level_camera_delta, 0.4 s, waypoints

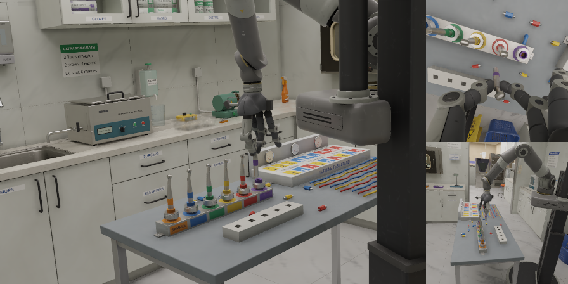R 114 323 1514, 0 100 -1, 56 0 83, 6, tips 0 -16 175, 30 105 172, 0 13 176, -30 101 174. Base. Camera 1338, -1 19 98, 100 6 0

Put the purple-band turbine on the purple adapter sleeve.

R514511574501583500494t500517493i500503498m500474487r500506496 B500500500
